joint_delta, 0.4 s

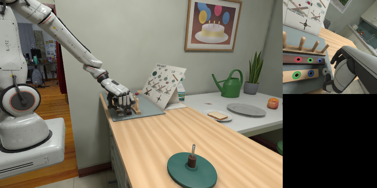R joints -27 -5 139 -70 51 95, 480 76 42, 3 -2 -100, 77 -63 4, 27, tips 23 33 155, 23 101 157, 9 62 105, -14 57 93, -31 56 84. Torso joints 471. Base. Camera 247 -666 367, 42 86 -28, 90 -43 1

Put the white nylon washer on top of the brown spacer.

R500542514457467581501t500500500i500500500m500500500r500500500l501500499
